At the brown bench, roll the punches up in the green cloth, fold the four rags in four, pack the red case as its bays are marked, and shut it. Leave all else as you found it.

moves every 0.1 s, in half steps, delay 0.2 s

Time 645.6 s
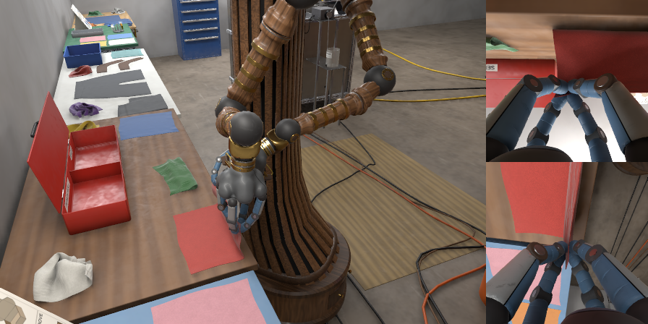C531 R490659438491600496594507466002t500489681i513502683m502511681r488497682e484617540 L473660491418547468557563447006t500514676i511501674m499488674r489500674e618604566

R456512486501500492500e444460490 L456510486504500489500
R456512486502500494500e445458486 L456512488504498489500
R458512486502500494500e448456485 L458512486504498489500
R460518487501502492500e465468485 L460516487505500487500
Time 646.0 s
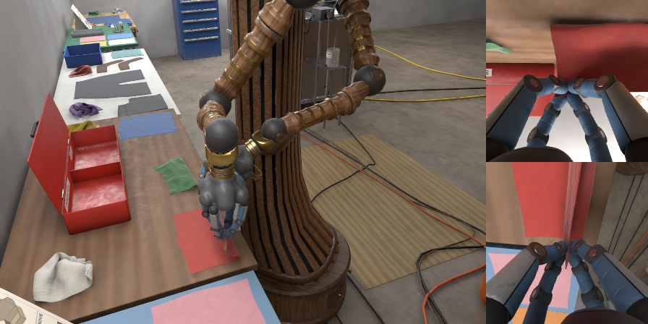C531 R480661435497600499594503466002t500489681i513502683m502511681r488497682e471609538 L463662487421553469561560448006t500514676i511501674m499488674r489500674e606602561

R464528489502504490500 L464522489506500483500
R466534487504504491500 L467526490505498481500
R468534488504504491500 L469528491505500481500
R479522494501504492500 L477516493504500489500
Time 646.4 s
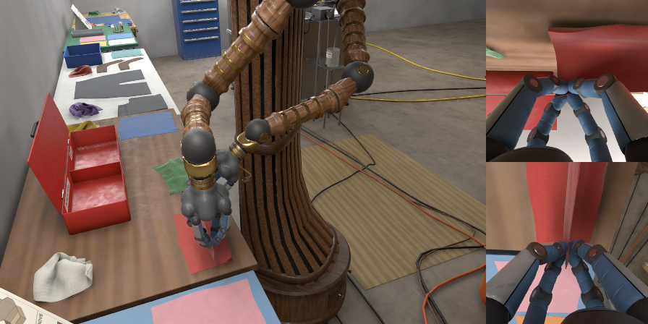C531 R472666431503600501593498464002t500489681i513502683m502511681r488497682e464603535 L454666484427562472567556451006t500514676i511501674m499488674r489499674e593596555

R494508500
R501498503 L503500503
hold
hold
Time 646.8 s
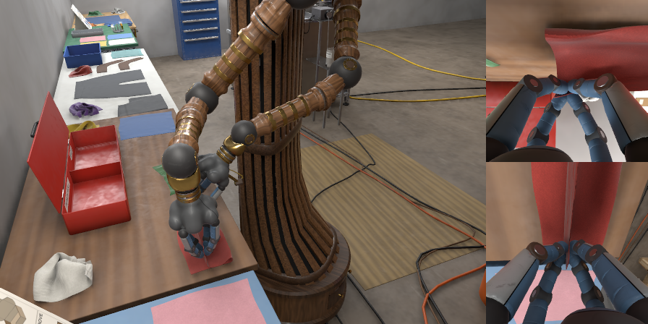C531 R467672430509600503592493462002t500489681i513502683m502511681r488497682e463603532 L449670482433569474572551453006t500514676i511501674m499488674r489500674e584592552

hold
hold
R503500499 L502498501
hold
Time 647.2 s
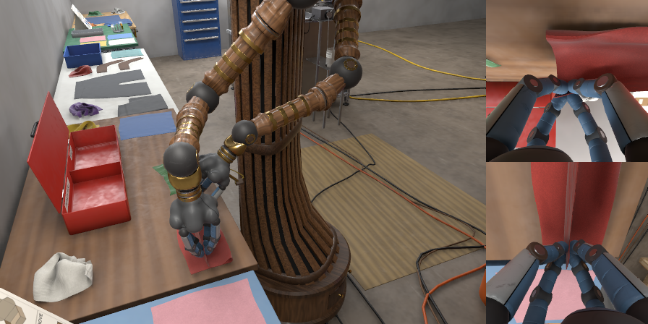C531 R467671430508600503592493462002t500489681i513502683m502511681r488497682e463603532 L450670483433569473572551453006t500514676i511501674m499488674r489500674e584592552

hold
hold
hold
R496506499 L494504500501500498500
R491512496501500498500 L488508498501500496500
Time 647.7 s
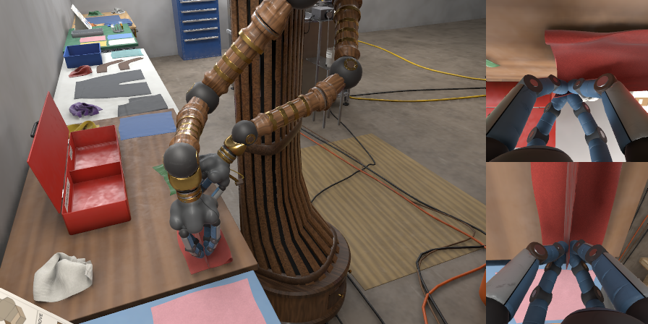C531 R467672430508600503592493462002t500489681i513502683m502511681r488497682e463603532 L450670482433569473572551453006t500514676i511501674m499488674r489500674e584592552

R487516495501500496500 L484508496502500494500
R487516495 L486508497502500494500
R489514496501500498500 L486508497501500496500
R490512498501500498500 L488508498501500496500
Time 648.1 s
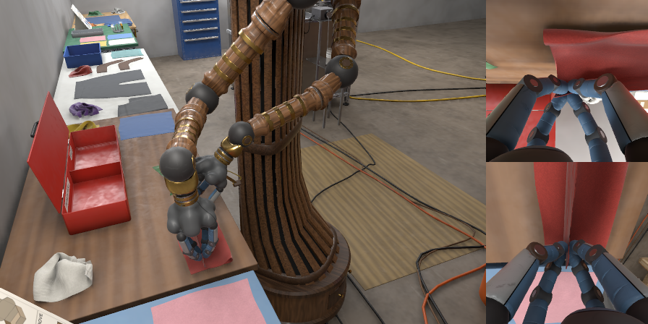C531 R465674429510599504592492462002t500489681i513502683m502511681r488497682e463602531 L447672481435571474573550453006t500514676i511501674m499488674r489500674e579590551

R496506500 L494504500
R500502500
hold
hold
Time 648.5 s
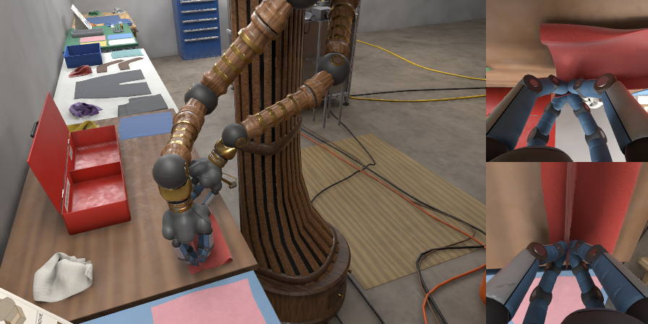C531 R463677428511599505592491462002t500489681i513502683m502511681r488497682e463602529 L444674480436573475574549453006t500514676i511501674m499488674r489500674e573588551

hold
hold
R500498500t500515492i475498486m498479487r522503487 L501496503
Rt500509495i484498491m498487492r514503492 L499496502
R498500499t500498498i498498495m498501497r500503496 L499494502
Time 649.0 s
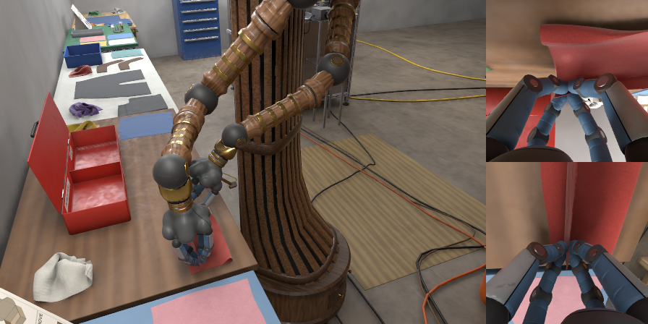C531 R463677428511599504592492462002t500489681i513502683m502511681r488497682e463602529 L445674480437573475574548453006t500514676i511501674m499488674r489500674e573588551

R498500499t500502498i496498496m498498498r503503497 L499494502i492499495
R498500499t500496498i501497495m498504498r497503497 L499494502i492499496r508500496
Rt500498499i499497496m498502498r500503498 L499496502t500494497i493499496m501508496
R498500499t500492499i505497496m499508498r494503498 L499496502t500497498i496499498m501504498r504500498
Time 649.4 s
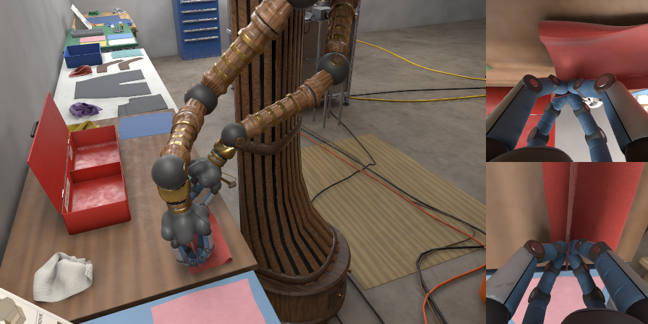C531 R462677428511599504592491462004t500488680i514502682m501512680r487497680e463602529 L444674480437573475574548453006t500514676i511501674m499488674r489500674e573588551

Rt500495500i503498498m499506499r496502499 L499494502t500503501i505499502m501496502r496500502
R498500499t500492500i508500500m499510500r491501500 L499494502t500508502i511499504m501490504r490501504
Rt500496500i505501502m500505501r495499501 L500494500t500507502i511499504m501490504r490501504
R497500501t500495500i507501502m501506501r493499501 L500496500t500508502i510499503m500490503r489500503
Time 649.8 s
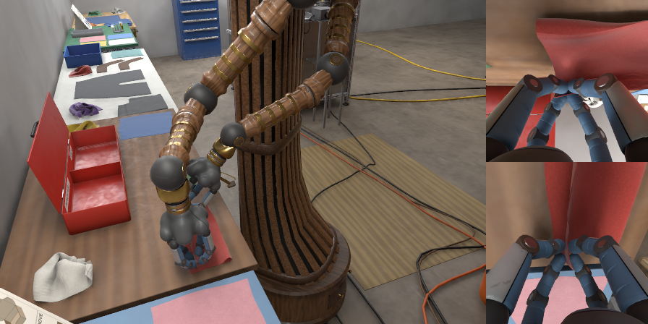C531 R461678427511599504592491462016t500481678i517499677m500518677r483501678e463602528 L443673480437573475574548453008t500515677i512501675m499487675r488500675e572587551

Rt500496500 L499496502t500503501i505499501m500495501r495500501
R498498499t500495501i506500501m500505501r495500501 L499494502t500505500i506500500m500494500r494500500
L500492500t500502500i502500500m500498500r498500500
R498490499t500497500i504500500m500504500r496500500 L498488499t500504500i504500500m500496500r495500500
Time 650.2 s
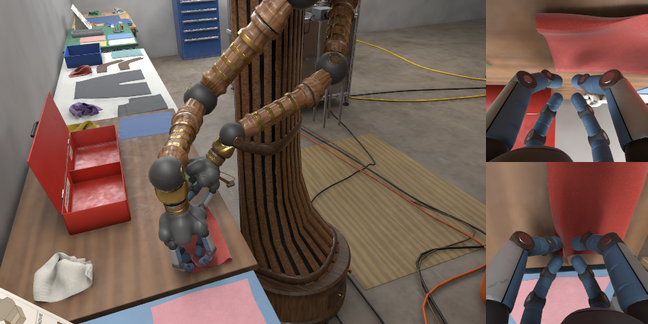C531 R461678427511599504592491462029t500475678i524500678m500524678r476500678e462602528 L443672480436573475574548453028t500524679i524500679m500476679r476500679e571587551

R496480500 L496484500499498502500r497500500
R496474500t500497500i503500500m500503500r497500500 L494480500t500504500i504500500m500496500r496500500
R496472499r497500500 L496476500499500504500t500502500
R498464499499500502500t500497500i504500500m500503500r496500500 L503466503495500507500t500504500i504500500m500496500r496500500
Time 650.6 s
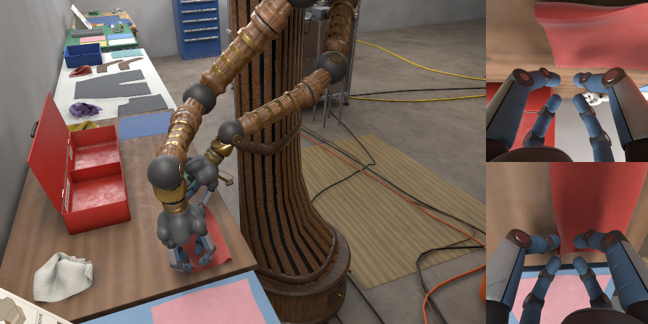C531 R460676426511599504592491462038t500471679i529500679m500529679r472500679e461601528 L442670479436573475574549454036t500528679i528500679m500472679r472500679e571586550

R499456502499500504500r497500500 L515456506494500511500t500502500
R499452502499500504500t500496500i504500500m500504500r496500500 L519450507495500513500t500504500i504500500m500496500r496500500
R502454501499500504500t500497500e491492495 L522452510495500513500
R506464502499500504500t500494500i505500500m500506500r495500500e496496494 L545464523t500506500i506500500m500494500r494500500e569518504
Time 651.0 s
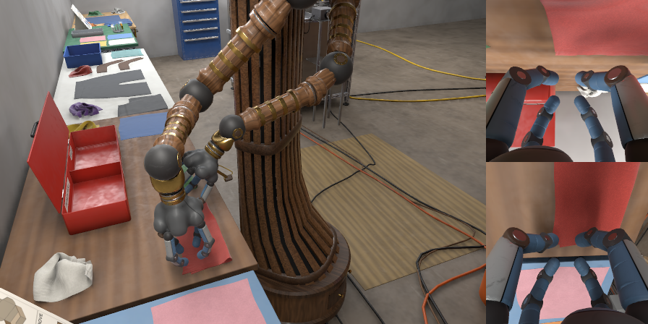C531 R459670426510599504592492462043t500468679i532500679m500531679r468500679e459598528 L441665479434570473573550453043t500532679i531500679m500469679r469500679e577587550

R509474504t500498500i503500500m500503500r497500500e497498497 L570476537t500502500i502500500m500497500r498500500
R511478504499500502500t500493500i507500500m500507500r493500500 L583480542501500503500t500507500i507500500m500493500r493500500
R513478505499500504500t500498500i503500500m500503500r497500500 L585484547t500502500i503500500m500497500r497500500
R511478506499500504500t500493500i507500500m500507500r493500500 L586484545t500507500i508500500m500493500r492500500
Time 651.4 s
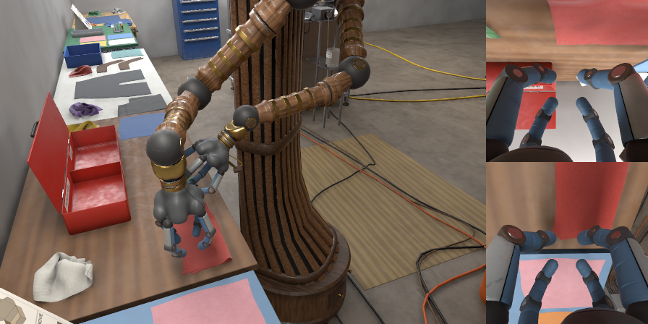C531 R459662426507600503592494462053t500463679i536500679m500536679r464500679e458597529 L449655482430565470569553452053t500537679i536500679m500464679r464500679e593592551

R511478506499500504500t500498500i503500500m500503500r497500500 L584484544500500500500t500502500i503500500m500498500r497500500
R511478504t500493500i507500500m500507500r493500500 L582484543t500507500i507500500m500493500r493500500
R511480504499500502500t500498500i503500500m500503500r497500500 L582484543503500499500t500502500i502500500m500497500r498500500e577510535
R509484504499500502500t500493500i507500500m500507500r493500500 L581484541504500495500t500507500i507500500m500492500r493500500
